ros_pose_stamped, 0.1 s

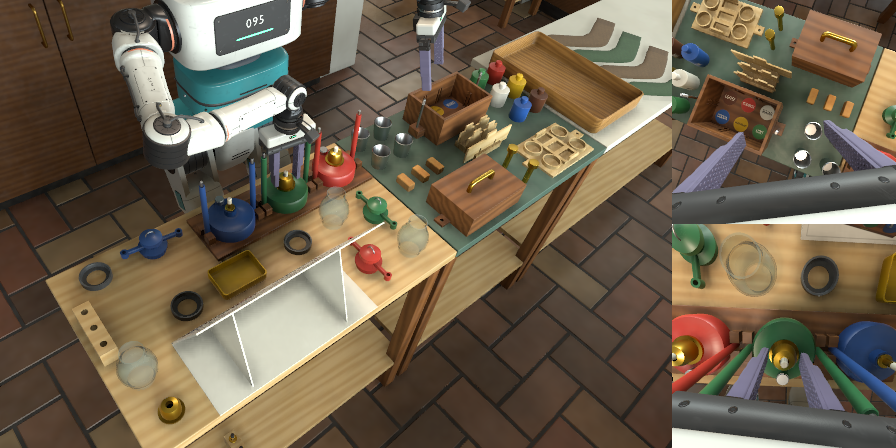R 325 -31 75, 0 0 -100, -10 -100 0, 51. L 345 443 229, 22 13 -97, 50 -87 0, 128. Base. Camera 1107 -633 1059, -45 47 -76, 63 77 10
right_pose: {position: {x: 0.3251, y: -0.0310, z: 0.0749}, orientation: {x: 0.999, y: -0.050, z: 0.000, w: 0.000}}
right_gripper: {position: 0.0508}
left_pose: {position: {x: 0.3449, y: 0.4427, z: 0.2290}, orientation: {x: -0.958, y: -0.255, z: -0.126, w: 0.035}}
left_gripper: {position: 0.1280}
base: {forward: 0.0000, left: 0.0000, turn_left: 0.000}

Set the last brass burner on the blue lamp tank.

right_pose: {position: {x: 0.3265, y: -0.0313, z: 0.0919}, orientation: {x: 0.999, y: -0.050, z: 0.000, w: 0.000}}
base: {forward: -0.0002, left: 0.0000, turn_left: 0.000}
